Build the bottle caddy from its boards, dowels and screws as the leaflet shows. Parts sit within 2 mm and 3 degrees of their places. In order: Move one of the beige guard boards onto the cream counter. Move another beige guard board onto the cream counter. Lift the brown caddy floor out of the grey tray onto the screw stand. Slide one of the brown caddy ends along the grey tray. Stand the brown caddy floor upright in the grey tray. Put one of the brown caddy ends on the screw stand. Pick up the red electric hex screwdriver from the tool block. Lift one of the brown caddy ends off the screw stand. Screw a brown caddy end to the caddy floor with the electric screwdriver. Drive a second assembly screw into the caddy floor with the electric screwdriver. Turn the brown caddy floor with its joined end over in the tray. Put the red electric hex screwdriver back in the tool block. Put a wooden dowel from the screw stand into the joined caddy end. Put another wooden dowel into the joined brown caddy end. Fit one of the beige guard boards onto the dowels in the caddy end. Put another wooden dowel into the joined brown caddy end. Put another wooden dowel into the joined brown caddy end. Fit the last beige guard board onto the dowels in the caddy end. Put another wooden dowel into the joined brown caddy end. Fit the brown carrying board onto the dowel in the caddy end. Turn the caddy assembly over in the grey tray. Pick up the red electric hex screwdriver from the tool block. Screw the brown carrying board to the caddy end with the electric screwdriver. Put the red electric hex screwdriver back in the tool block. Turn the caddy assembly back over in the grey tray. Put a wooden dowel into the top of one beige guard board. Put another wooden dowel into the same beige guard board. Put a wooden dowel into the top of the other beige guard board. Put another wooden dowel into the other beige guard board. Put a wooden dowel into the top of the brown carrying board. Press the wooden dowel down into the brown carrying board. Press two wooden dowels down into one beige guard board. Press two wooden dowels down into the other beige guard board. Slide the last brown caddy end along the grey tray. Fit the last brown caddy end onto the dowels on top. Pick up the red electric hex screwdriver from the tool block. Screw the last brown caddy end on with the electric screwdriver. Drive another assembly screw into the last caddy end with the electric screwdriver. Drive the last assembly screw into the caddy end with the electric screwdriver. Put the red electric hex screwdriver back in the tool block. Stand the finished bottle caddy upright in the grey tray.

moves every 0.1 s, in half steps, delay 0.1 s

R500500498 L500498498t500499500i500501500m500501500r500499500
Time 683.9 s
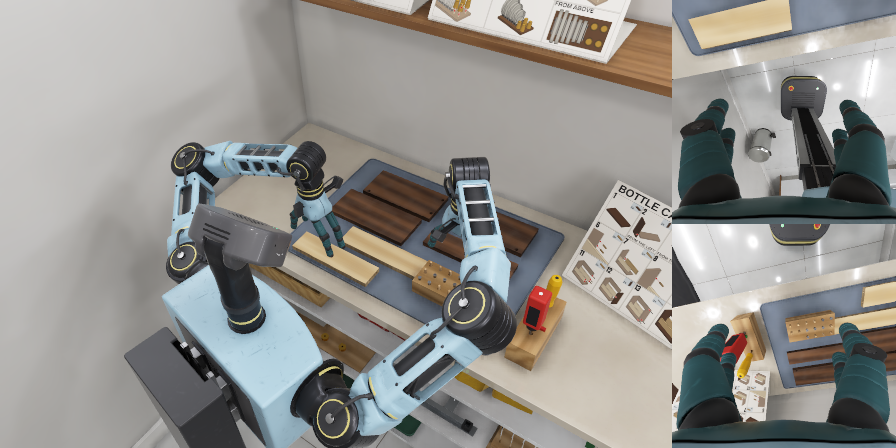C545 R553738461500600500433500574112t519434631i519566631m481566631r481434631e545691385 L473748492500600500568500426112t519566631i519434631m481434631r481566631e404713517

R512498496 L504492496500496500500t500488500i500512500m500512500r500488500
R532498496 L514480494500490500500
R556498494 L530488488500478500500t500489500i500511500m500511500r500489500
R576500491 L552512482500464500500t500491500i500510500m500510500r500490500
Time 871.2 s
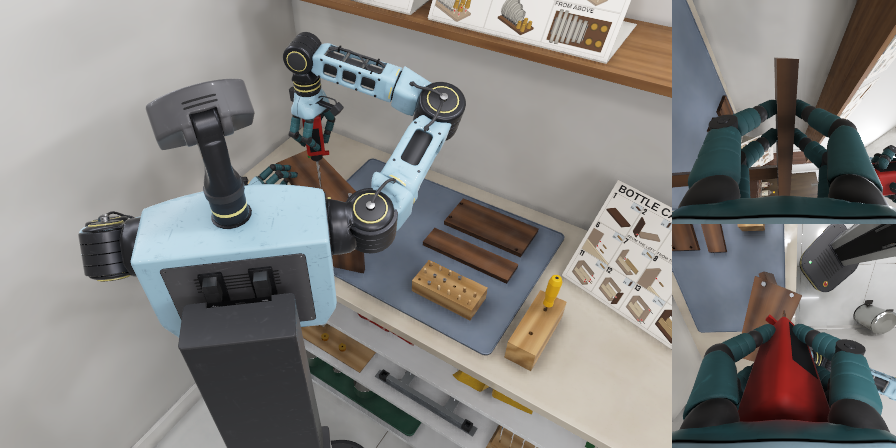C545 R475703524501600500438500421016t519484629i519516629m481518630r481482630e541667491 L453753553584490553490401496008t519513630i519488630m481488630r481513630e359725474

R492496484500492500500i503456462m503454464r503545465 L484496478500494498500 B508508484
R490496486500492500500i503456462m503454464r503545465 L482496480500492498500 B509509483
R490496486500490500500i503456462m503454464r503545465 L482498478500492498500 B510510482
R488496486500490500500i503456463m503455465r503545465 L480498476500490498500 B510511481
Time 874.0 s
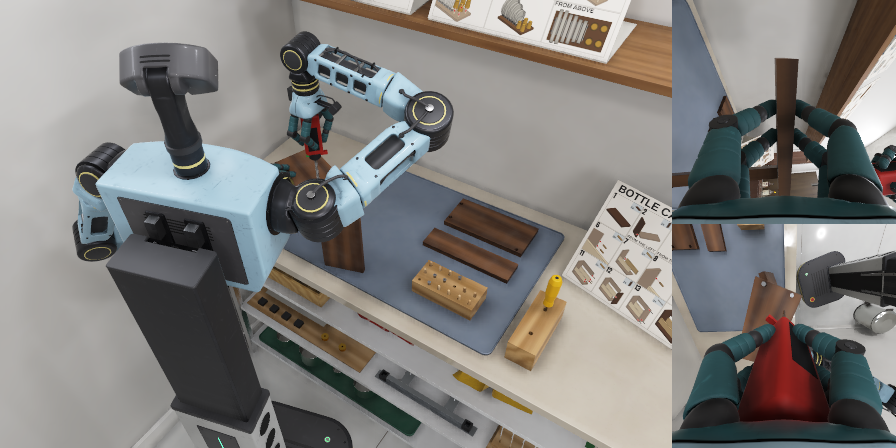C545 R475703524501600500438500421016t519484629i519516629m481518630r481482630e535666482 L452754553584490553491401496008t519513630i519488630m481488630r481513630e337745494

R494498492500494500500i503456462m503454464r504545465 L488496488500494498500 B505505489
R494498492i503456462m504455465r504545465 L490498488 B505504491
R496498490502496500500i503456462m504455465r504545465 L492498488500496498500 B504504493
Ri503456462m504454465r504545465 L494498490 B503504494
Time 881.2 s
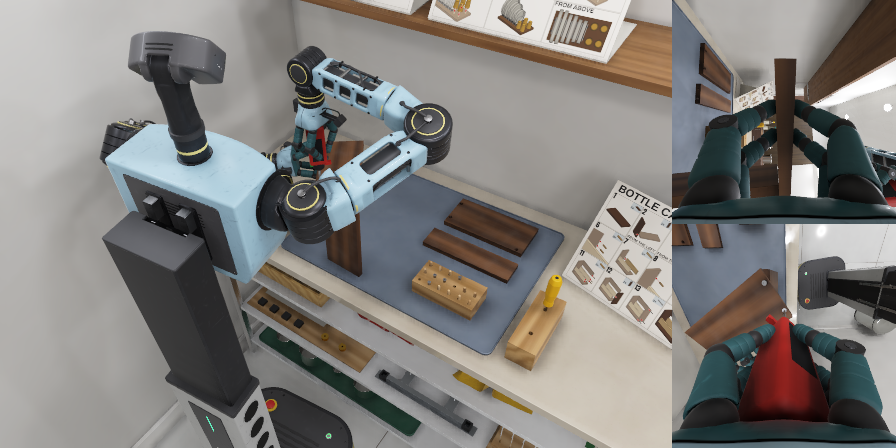C545 R476712526499600500439499421016t519484629i519516629m481518630r481482630e534670478 L476754570600491497491400501008t519512630i519488630m481488630r481512630e356721558

R470496500500488500500i504456461m505455464r505545464e484492522 L450498500500488500500t500469480i499543466m499543464 B507504476
R468496502500488500500i504456461m505455464r505545464e486496522 L450498500500488500500 B507503476
R468496502502488500500i504456461m505455464r505545464 L450498502500488498500 B507503476
R470498502502488500500i504456461m505455464r505545464 L452498500500488498500 B507503477
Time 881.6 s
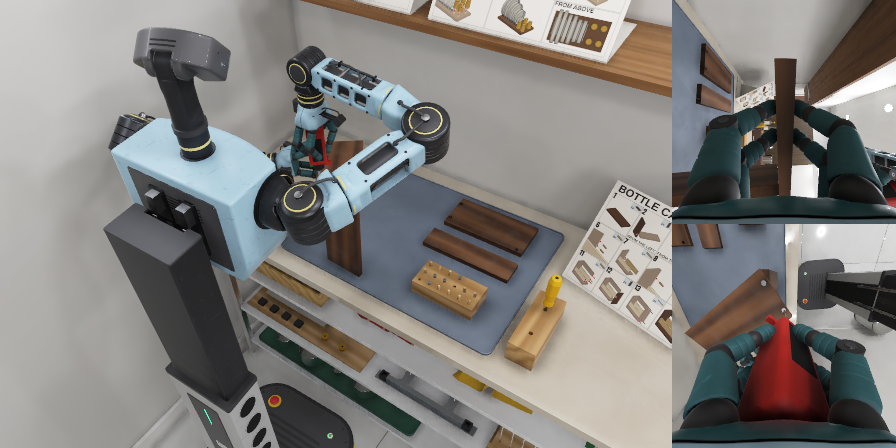C545 R476712526499600499439499421016t519484629i519516629m481518630r481482630e533669476 L476754570600492497492400501008t519512630i519488630m481488630r481513630e355720563

R472496500500488500500i504456461m505455464r505545464 L454496500500488498500 B507503477
R472496502500488502500i504456461m505455464r505545464 L456498500500490498500 B506503478
R474498500500490502500i504456461m505455464r505545464 L458498500500490498500 B506503479
R474498500500490500500i504456461m505455464r505545464 L458498498500490498500 B505503481
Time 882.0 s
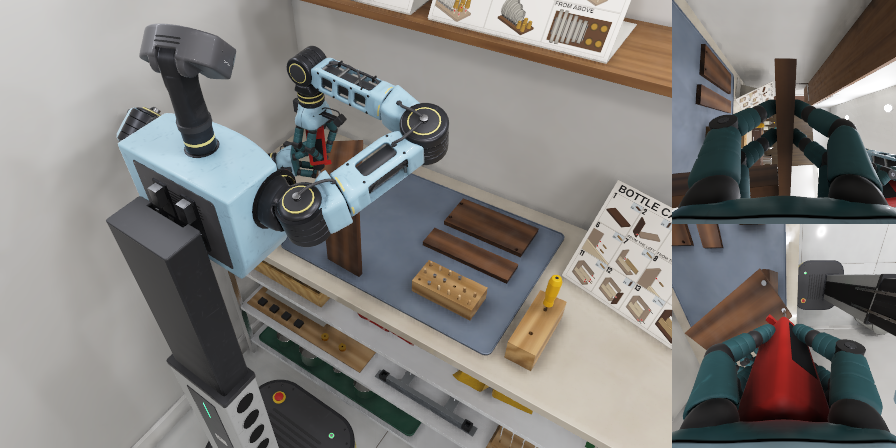C545 R476712526499600500439499421016t519484629i519516629m481518630r481482630e532669475 L476754571600491497491400501008t519512630i519488630m481488630r481513630e355719568

R476498500500492500500i504456461m505455464r505545464 L462498498500490498500 B505503482
R478496500500492500500i504456461m505455464r505545464 L466496498500492498500 B505503484
R480496500502492500500i504456461m505455464r505545464 L470498500500494498500 B505502485
R484498500502492500500i504456461m505455464r505545464 L474498500500494498500 B504502487
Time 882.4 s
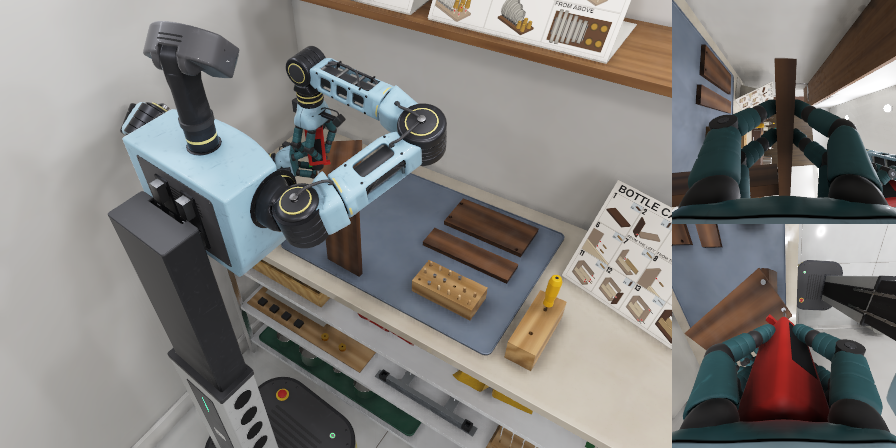C545 R476712526499600499439499421016t519484629i519516629m481518630r481482630e531668475 L475754570600491498491400501008t519512630i519488630m481488630r481512630e356717572

R486498498i504456461m505455464r505545464 L478498498500494498500 B503501489
R488496496500496500500i504456461m505455464r505545464 L480498496 B502501492
R490496496500496500500i504456461m505455464r505545464 L484498496500496500500 B502501494
Ri504456461m505455464r505545464 L488496496 B501501496
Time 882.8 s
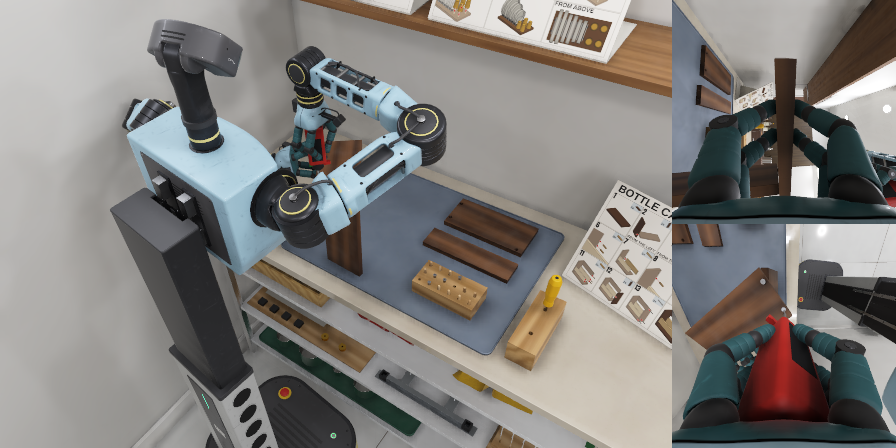C545 R476712526499600500439499421016t519484629i519516629m481518630r481482630e531668474 L475754571600491498491400501008t519512630i519488630m481488630r481513630e357716575

R496498498i504456461m505455464r505545464
Ri504456461m505455464r505545464
Ri505456461m505455464r505545464
Ri505456461m505455464r505545464
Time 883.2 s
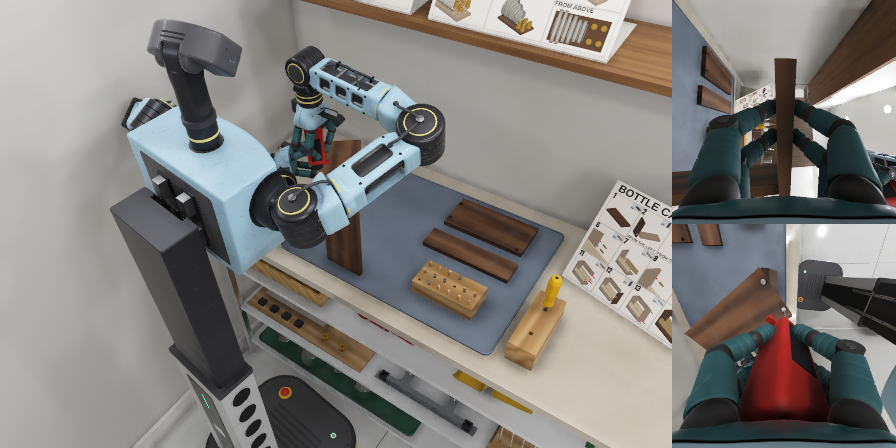C545 R475712526499600500440499420016t519484629i519516629m481518630r481482630e531668474 L475753571600491499491400501008t519512630i519488630m481488630r481512630e357715575

Ri505456461m505455464r505545464
Ri505456461m505455464r505545464
Ri505456461m505455464r505545464
Ri505456461m505455464r505545464
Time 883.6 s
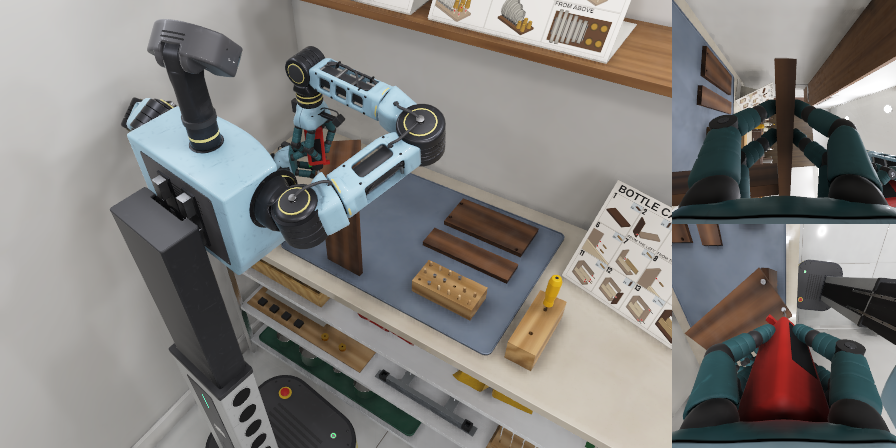C545 R475712526499600500440499420016t519484629i519516629m481518630r481482630e531668474 L475753571600491499491400501008t519512630i519488630m481488630r481512630e356715575

Ri505456461m505455464r505545464
Ri505456461m505455464r505545464
Ri505456461m505455464r505545464
Ri505456461m505455464r505545464
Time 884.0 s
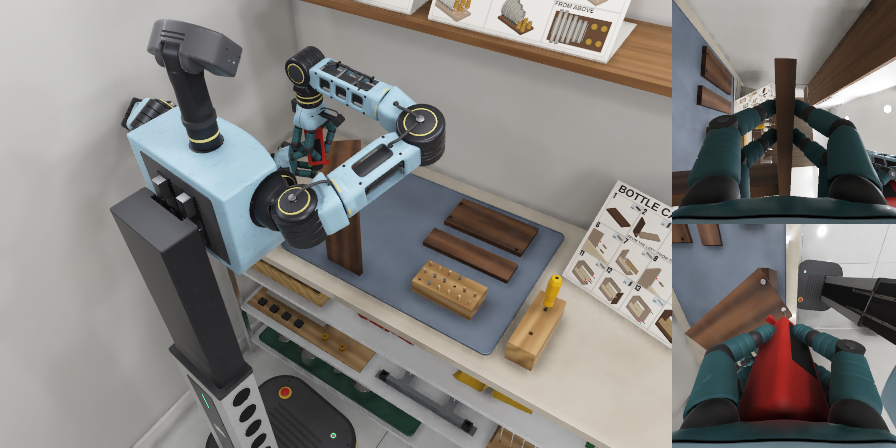C545 R475712526499600500440499420016t519484629i519516629m481518630r481482630e531668474 L475753571600491499491400501008t519512630i519488630m481488630r481512630e356715575

Ri505456461m505455464r505545464
Ri505456461m505455464r505545464
R500496496i505456461m505455464r505545464 L498496496
R500492498i505456461m505455464r505545464 L498494492500500500500
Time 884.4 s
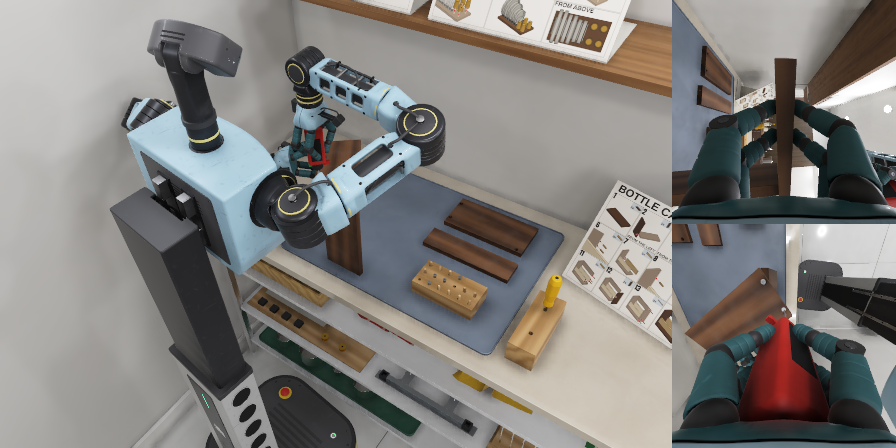C545 R475712526499600500440499420016t519484629i519516629m481518630r481482630e531668474 L475753571600491499491400501008t519512630i519488630m481488630r481512630e356715575

R500490502i505456461m505455464r505545464 L496494490502500502500
R500492506i505456461m505455464r505545464 L496492488
R500494508i505456461m505455464r505545464 L498492490502502502500
R502496510i505456461m505455464r505545464 L506494496500506502500
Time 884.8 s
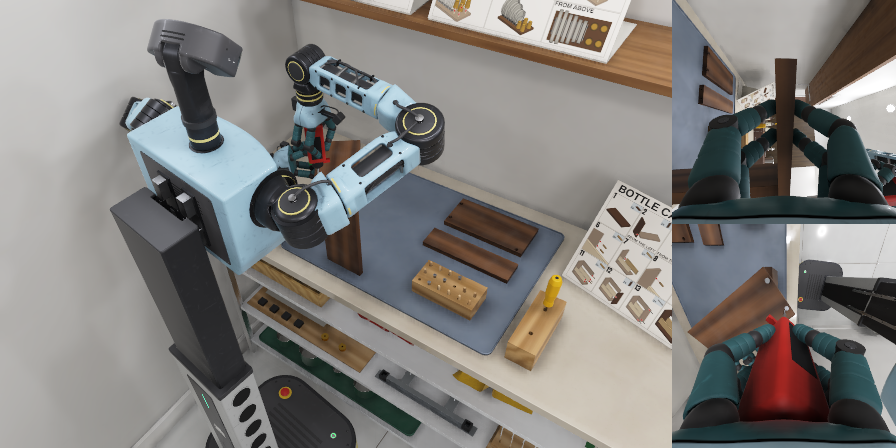C545 R475711527499600500440499420016t519484629i519516629m481518630r481482630e531668475 L474753570600493499493400500008t519512630i519488630m481488630r481512630e356714575

R502496510i505456461m505455464r505545464 L516494502500510500500
R504498510i505456461m505455464r505545464 L526496506500516500500i499543465m499544463r499456459
R504500508i505456461m505455464r505545464 L532498508498520500500
R502504506i505456461m505455464r505545464 L538498508498524500500
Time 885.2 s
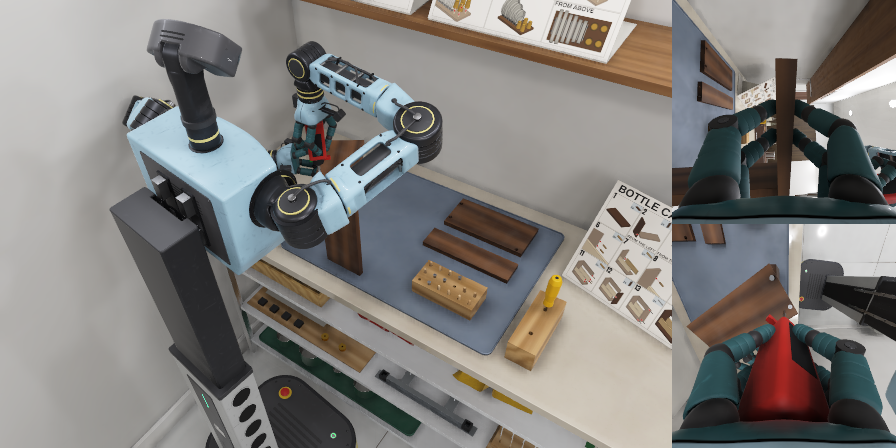C545 R476711529499600500440499420016t519484629i519516629m481518630r481482630e530668476 L477753570599493492493400500008t519512630i519488630m481488630r481512630e357714576

R500504502i505456461m505455464r505545464 L542498508498526500500
Ri505456461m505455464r505545464 L544496508500528500500
R500500496i505456461m505455464r505545464 L544496506500526500500
Ri505456461m505455464r505545464 L542496504500524500500
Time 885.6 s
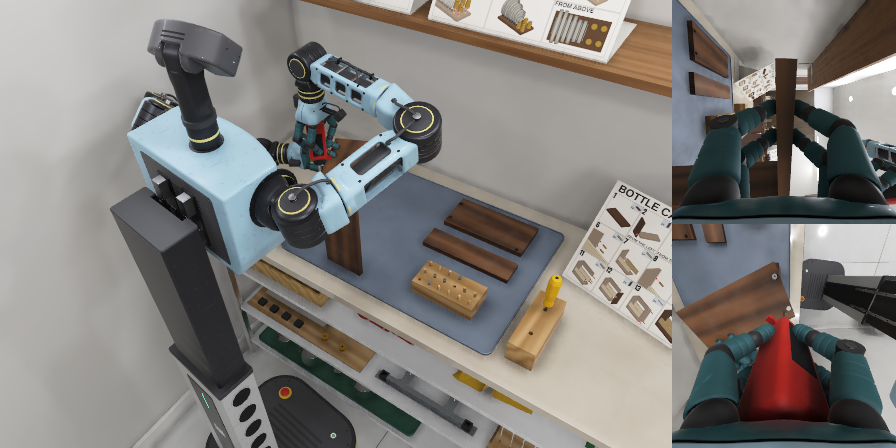C545 R476712531499600500440499420016t519484629i519516629m481518630r481482630e530668477 L484753572597493476493400501008t519512630i519488630m481488630r481512630e366714580

Ri505456461m505455464r505545464 L536498500498520500500
Ri505456461m505455464r505545464 L528498500498516500500e550490516
Ri505456461m505455464r505545464 L520496498500512502500
Ri505456461m505455464r505545464 L510496498
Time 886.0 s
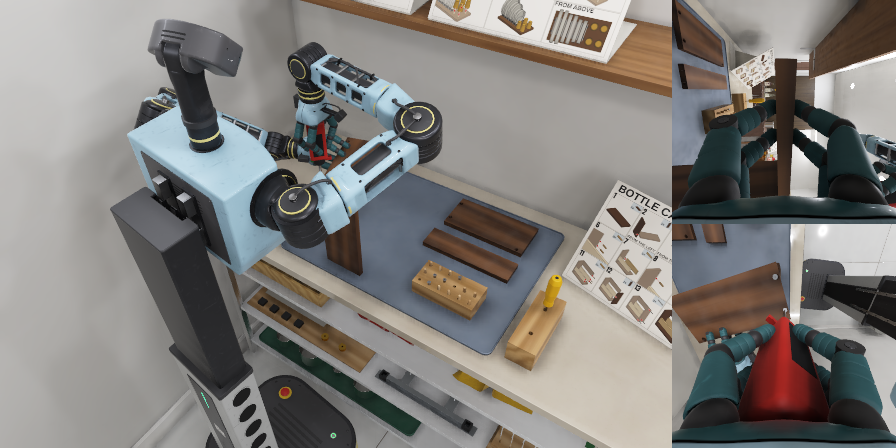C545 R476712531499600500440499420016t519484629i519516629m481518630r481482630e530669477 L490753573593493465493400502008t519512630i519488630m481488630r481512630e375713583

Ri505456461m505455464r505545464
Ri505456461m505455464r505545464 L500498496498500500500
Ri505456461m505455464r505545464
Ri505456461m505455464r505545464
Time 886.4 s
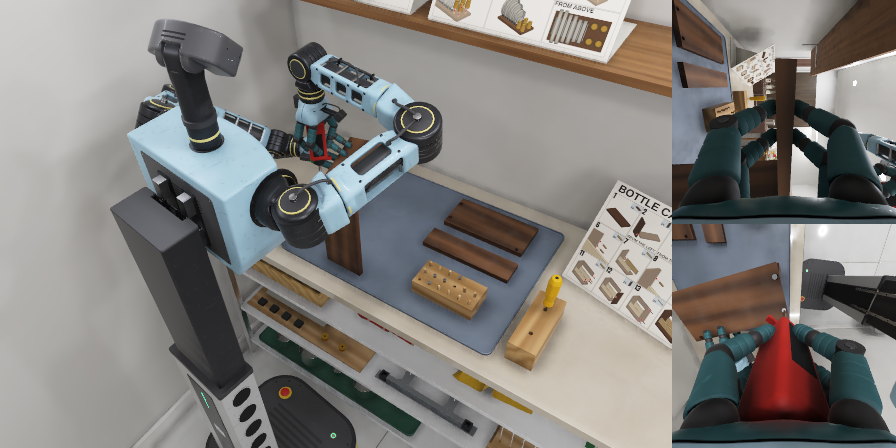C545 R476712530499600500440499420016t519484629i519516629m481518630r481482630e530669477 L491753573593494463494400502008t519512630i519488630m481488630r481512630e377712584

Ri505456461m505455464r505545464
Ri505456461m505455464r505545464
Ri505456461m505455464r505545464 L500496496
R502496494i505456461m505455464r505545464
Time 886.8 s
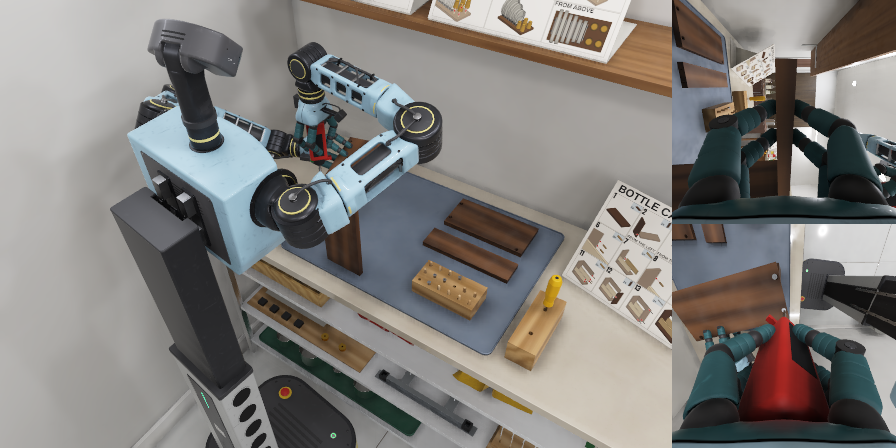C545 R476712531499600500440499420016t519484629i519516629m481518630r481482630e530669477 L491753573593494463494400502008t519512630i519488630m481488630r481512630e377712584

Ri505456461m505455464r505545464
Ri505456461m505455464r505545464 L500496496
Ri505456461m505455464r505545464
Ri505456460m505455464r505545464
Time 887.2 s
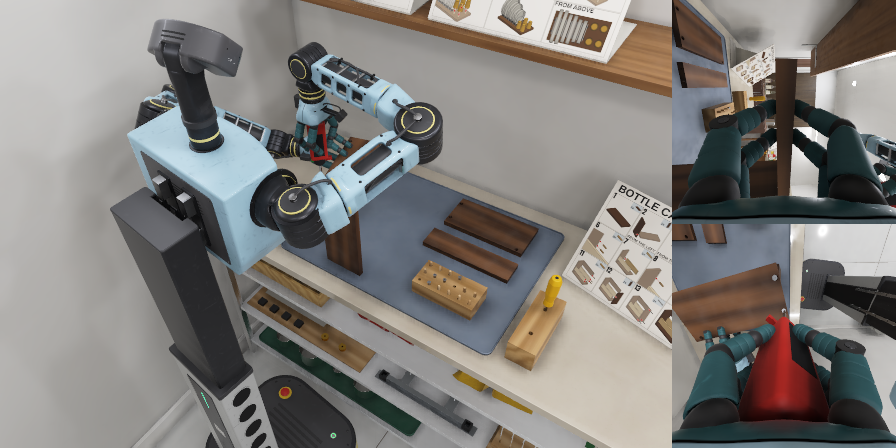C545 R477712530499600500440499420016t519484629i519516629m481518630r481482630e530669476 L491753573593494463494400502008t519512630i519488630m481488630r481512630e377712584

Ri505456460m505455464r505545464
Ri505456461m505455464r505545464
Ri505456461m505455464r505545464
Ri505456461m505455464r505545464
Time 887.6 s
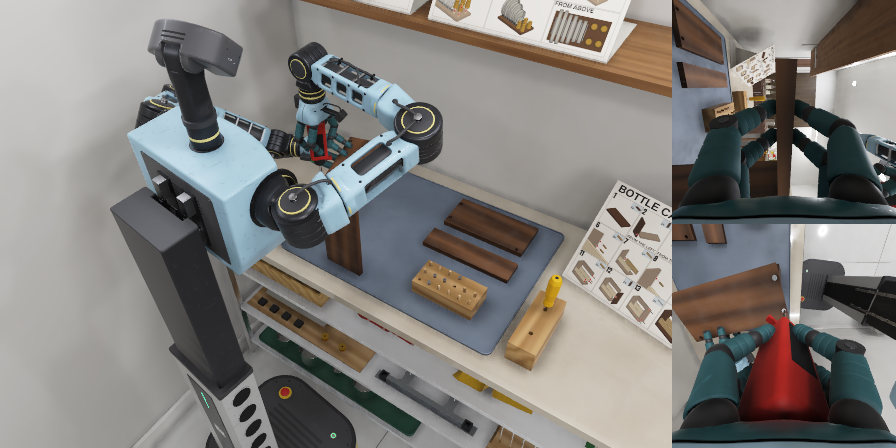C545 R477712530499600500440499420016t519484629i519516629m481518630r481482630e530669476 L491752573593494463494400502008t519512630i519488630m481488630r481512630e377712584

Ri505456461m505455464r505545464
Ri505456461m505455464r505545464
R498500496i505456461m505455464r505545464
R498504496i505456461m506455464r505545464
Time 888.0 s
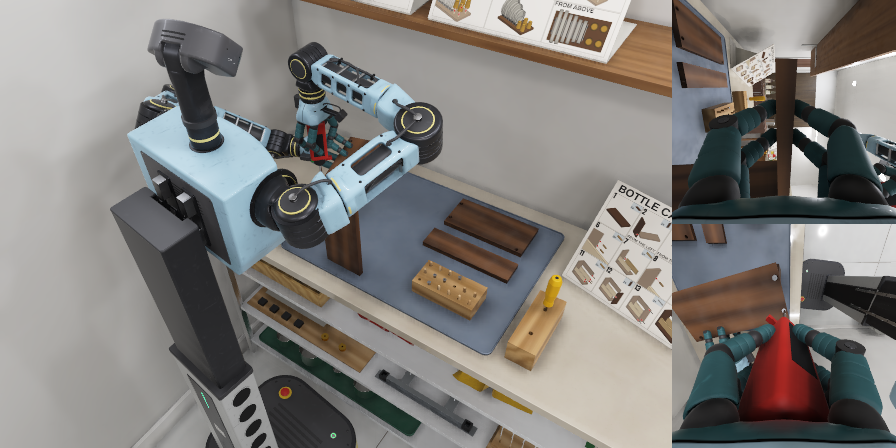C545 R477712530499600500440499420016t519484629i519516629m481518630r481482630e530669476 L491752573593494463494400502008t519512630i519488630m481488630r481512630e377712584

R496506496502500500500i505456461m506455464r505545464
R496506496i505456461m506455464r505545464
R498506496502500498500i505456461m506455464r505545464
R498506496i505456461m506455464r506545464
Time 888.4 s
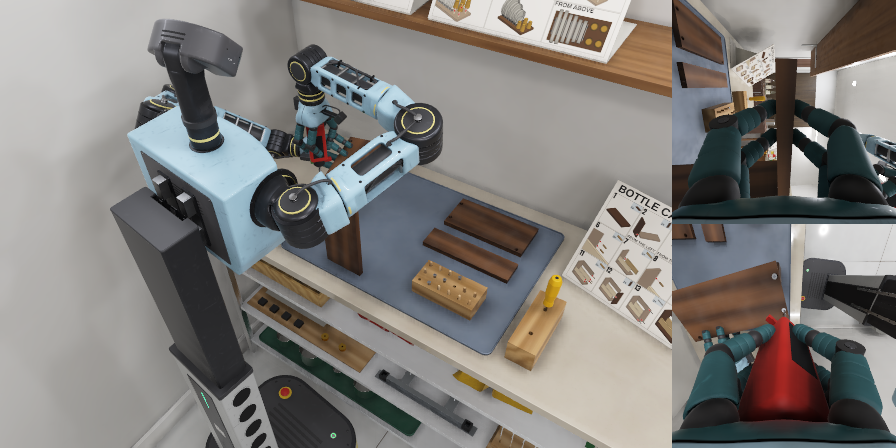C545 R476713530499600500440500420016t519484629i519516629m481518630r481482630e530669476 L491752573593494463494400502008t519512630i519488630m481488630r481512630e377712584

R498506496i505456461m506455464r506545464
R498506496i505456461m506455464r506545464
R498506496i505456461m506455464r506545464
R500506496i505456461m506455464r506545464
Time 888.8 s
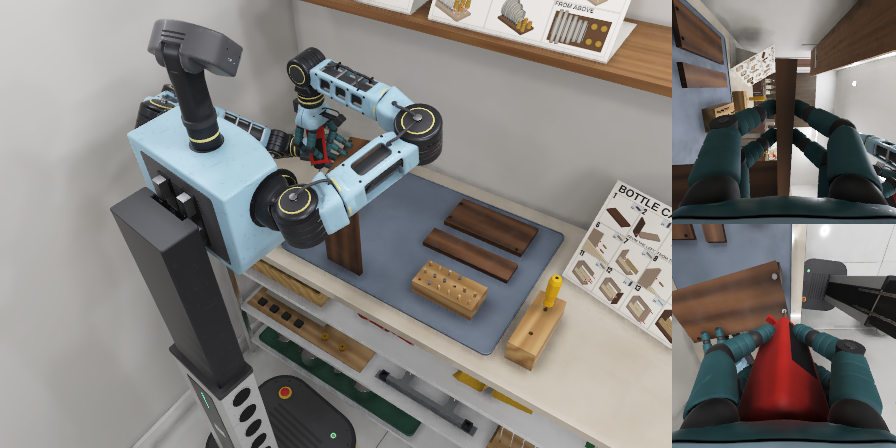C545 R476715530500600501440501420016t519484629i519516629m481518630r481482630e530670477 L491752573593494463494400502008t519512630i519488630m481487630r481512630e377712584

R500508496i505456461m506455464r506545464
R500508496i505456461m506455464r506545464
Ri505456461m506455464r506545464
R500506496i505456461m506455464r506545464
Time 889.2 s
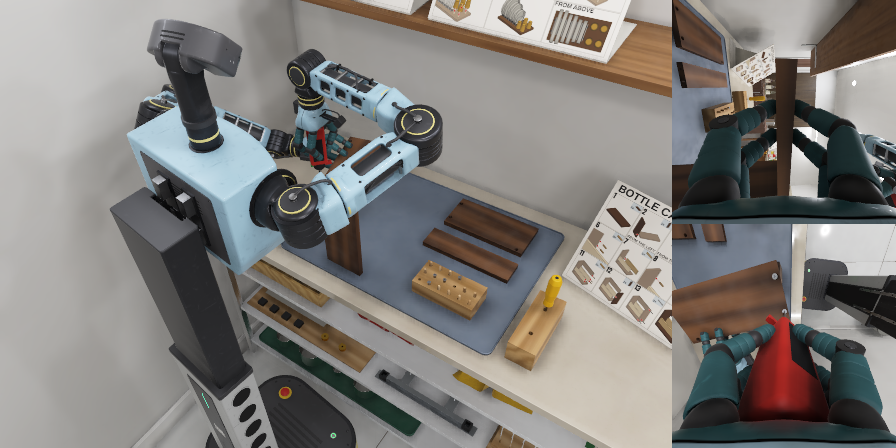C545 R476716530500600501440501420016t519484629i519516629m481518630r481482630e530670477 L491752572593494463494400502008t519512630i519488630m481487630r481512630e377712584

Ri505456461m506455464r506545464 L502498496
R500506498i505456461m506455464r506545464
R500498498i505456461m506455464r506545464
R500488496t498527485i505456461m506455464r506545464
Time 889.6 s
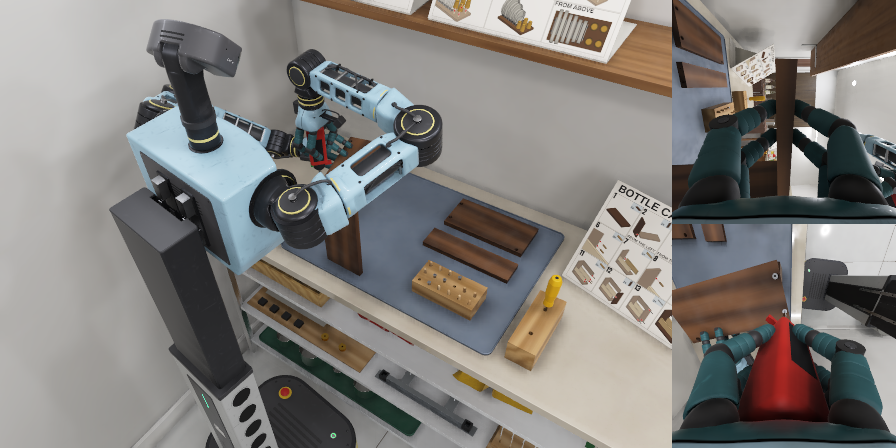C545 R476716530500600501440501420016t519484629i519516629m481518629r481482630e530670477 L491752572593494463494400502008t519512630i519488630m481487630r481512630e378712584

R500476496i505456461m506455464r506545464
R500464496i505456461m506455464r506545464 Li499543464m499544462r499456460
R498458494i505456461m506455464r506545464
R498458494i505456461m506455464r506545464
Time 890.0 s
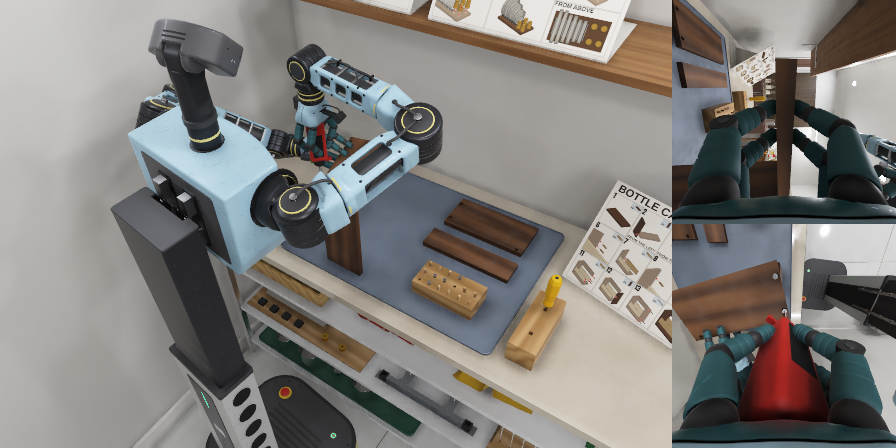C545 R476712531500600501440501420016t518484629i519516629m481518630r481482630e530669477 L492753573593494463494400502008t519512630i519488630m481488630r481512630e378712584

R498458496i505456461m506455464r506545464e494478498
R500458496i505456461m506455464r506545464
R500458496i505456461m506455464r506545464
R500460496i505456461m506455464r506545464
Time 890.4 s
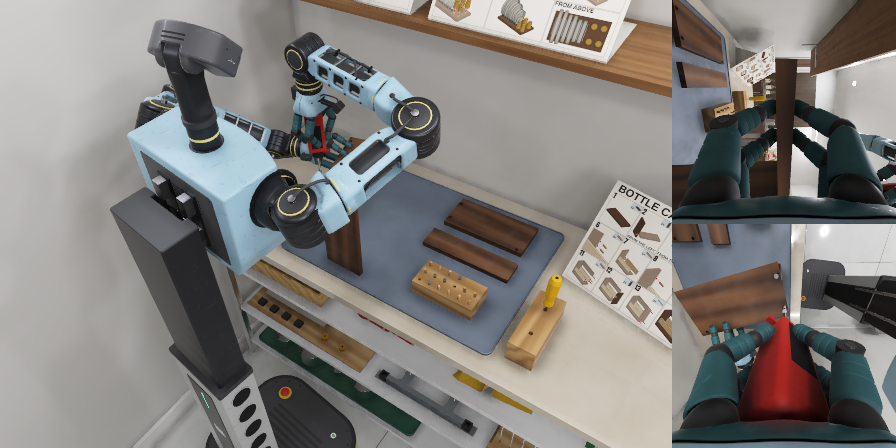C545 R476705530500600501440501420016t518484629i519516629m481518630r481482630e529666477 L491752572593494463494400502008t519512630i519488630m481488630r481512630e377712584

R500472496i505456461m506455464r506545464
R500484496i505456461m506455464r506545464
Ri505456461m506455464r506545464
Ri505456461m506455464r506545464
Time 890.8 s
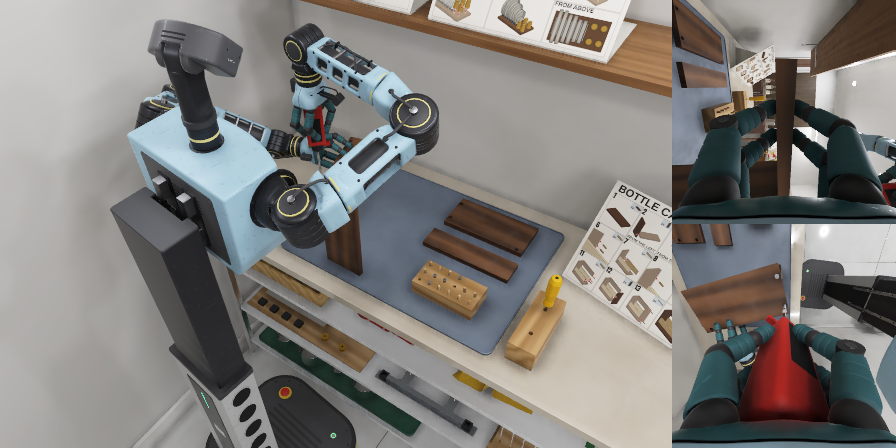C545 R476701531500600501440501420016t518484629i519516629m481518630r481482630e528664477 L491752572593494463494400502008t519512630i519488630m481488630r481512630e377712584

Ri505456461m506455464r506545464
Ri505456461m506455464r506545464
Ri505456461m506455464r506545464
R500492498i505456461m506455464r506545464 L498496498496500500500
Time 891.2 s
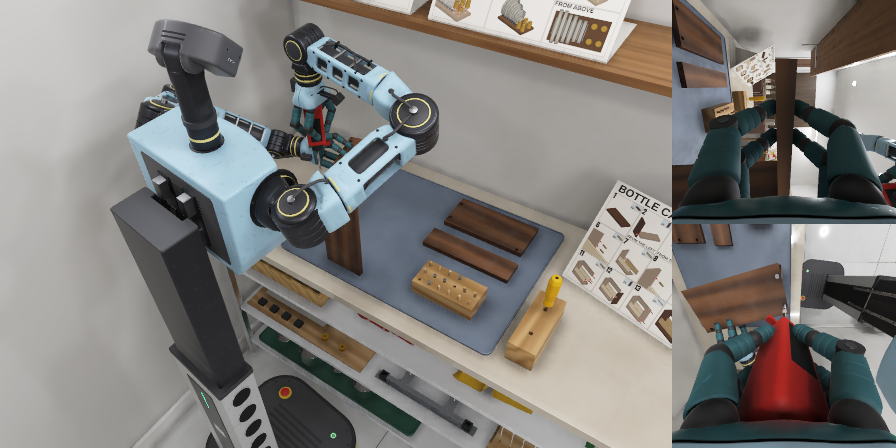C545 R476701531500600501440501420016t518484629i519516629m481518630r481482630e528664477 L491752572593494463494400502008t519512630i519488630m481488630r481512630e377712584

R502490500i505456461m506455464r506545464 L502496500496502500500
R504492504i505456461m506455464r506545464 L508498500496506500500
R506496506i505456461m506455464r506545464 L516498498498510500500e536492508
R508498508i505456461m506455464r506545464 L524498496498514500500e550490508
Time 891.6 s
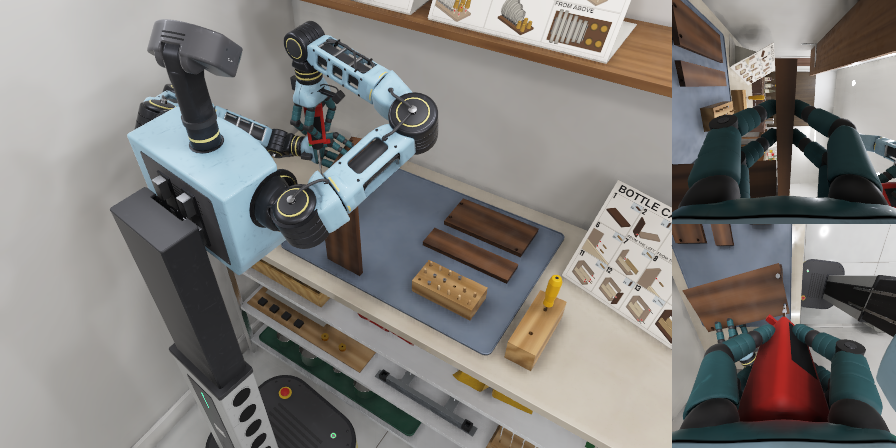C545 R476700531500600501440501420016t518484629i519516629m481518630r481482630e528663477 L492752573592494462494400503008t519512630i519488630m481488630r481512630e378712585

R508498510502500500500i505456461m506455464r506545464 L530498496500516500500e558488508
R508498510i505456461m506455464r506545464 L534498496500518500500e564490506
R506500508i505456461m506455464r506545464 L534496494500518500500e566492504
Ri505456461m506455464r506545464 L532496494500518500500e564492500
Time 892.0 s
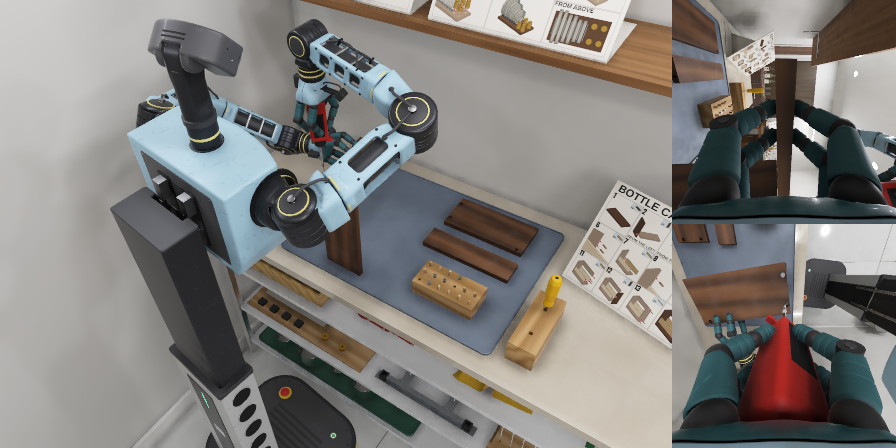C545 R478700534500600501440501420016t518484629i519516629m481518630r481482630e527663477 L497753573588494453495400504008t519512630i519488630m481488630r481512630e387710586

Ri505456461m506455464r506545464 L530496492500518500500e562494496
Ri505456461m506455464r506545464 L524496492500516502500e558494496
Ri505456461m506455464r506545464 L518498492498512502500e546496494
Ri505456461m506455465r506545464 L510504494494506504500e534498494
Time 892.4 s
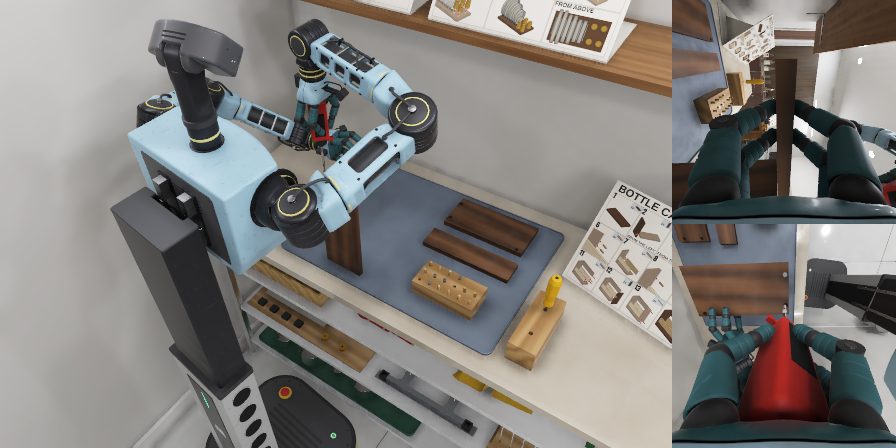C545 R478701535500600501440501420016t518484629i519516629m481518630r481482630e527664478 L502753572583494444495400504008t519512630i519488630m481488630r481512630e397709586

Ri505456461m506455465r506545464 L504512496492502506500e524504494
R498496496i505456461m506455464r506545464 L500516496490500506500
R498498496i505456461m506455464r506545464 L498516498490500508500
R498500496i505456461m506455465r506545464 L498516496490500508500
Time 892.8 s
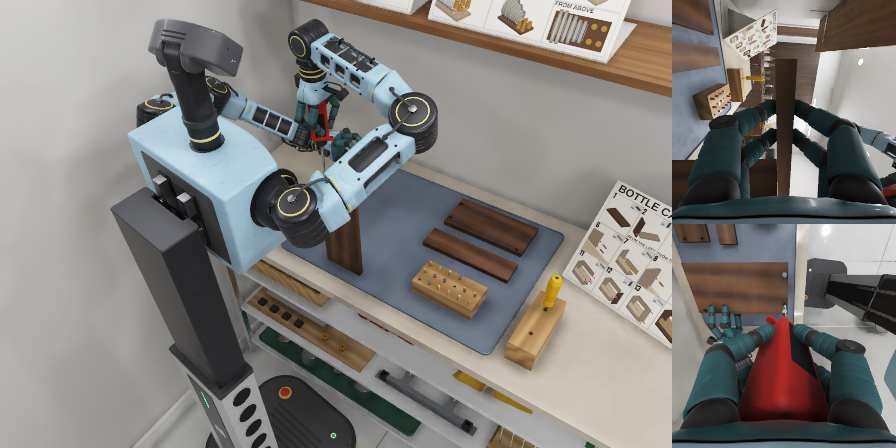C545 R478701534500600501440501420016t518484629i519516629m481518630r481482630e527664478 L503755572582494443498400508008t519512630i519488630m481488630r481512630e401709585

R498504496i505456461m506455465r506545464 L498514496490500506500
Ri505456461m506455465r506545464
Ri505456461m506455464r506545464
Ri505456461m506455464r506545464
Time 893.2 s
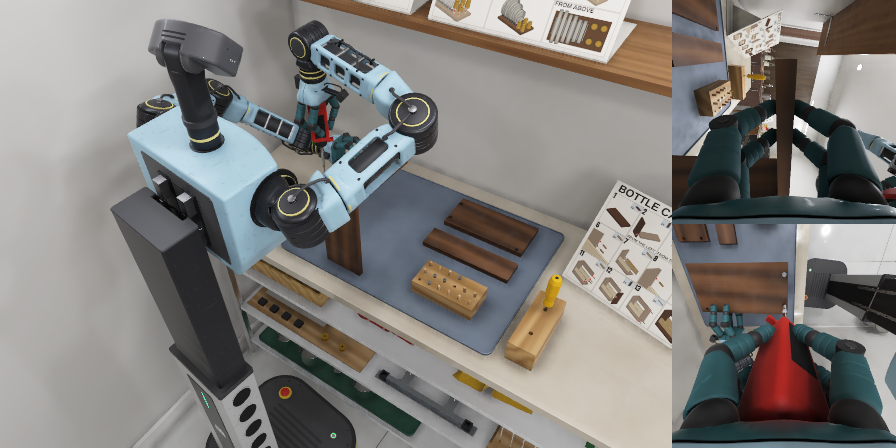C545 R478702534500600501440501420016t518484629i519516629m481518630r481482630e527664478 L503757572582494443502401512008t519512630i519488630m481488630r481512630e402710584

Ri505456461m506455465r506545464
Ri505456461m506455465r506545464
Ri505456461m506455465r506545464
R500500498i505456461m506455465r506545464
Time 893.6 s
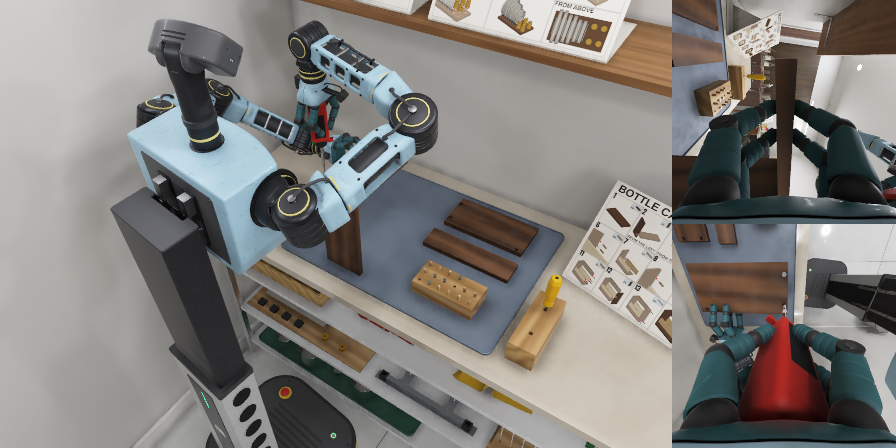C545 R478702534500600501440501420016t518484629i519516629m481518630r481482630e527664478 L503757572582494443502401512008t519512630i519488630m481488630r481512630e402710584

R502506500i505456461m506455465r506545464
R500510500i505456461m506455465r506545464
R500512498i505456461m506455465r506545464
R498512496500500500500i505456461m506455465r506545464
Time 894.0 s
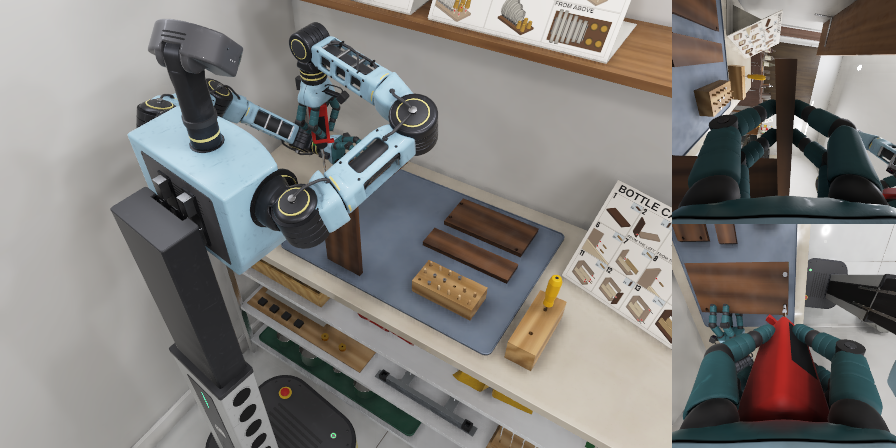C545 R479703535500600501440501420016t518484629i519516629m481518630r481482630e527665478 L503757572582494443502401512008t519512630i519488630m481488630r481512630e402710584

R498512494i505456461m506455465r506545464
R498510494i505456461m506455465r506545464
R498510494i505456461m506455464r506545463
R498508496i505456461m506455464r506545463
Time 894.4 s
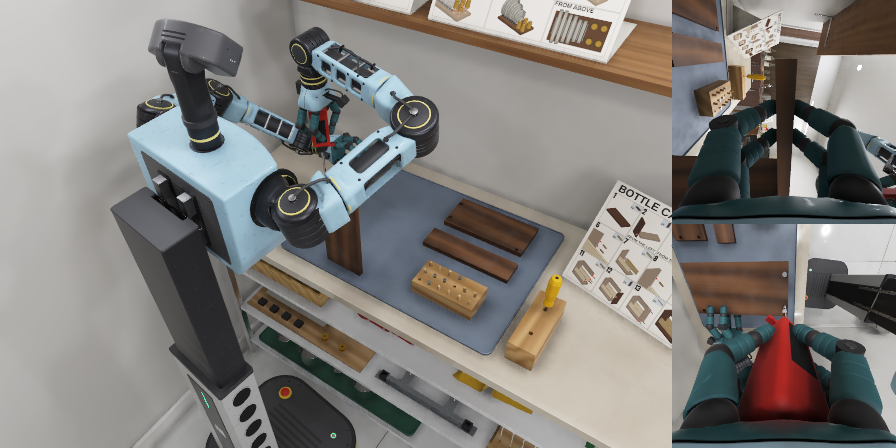C545 R478706535500600501440501420016t518484629i519516629m481518630r481482630e528666478 L503757572582494443502401512008t519512630i519488630m481488630r481512630e402710584

R498506496i505456461m506455465r506545464
R498504496i505456461m506455465r506545464
R498504496i505456461m506455465r506545464
R500504496i505456461m506455464r506545463
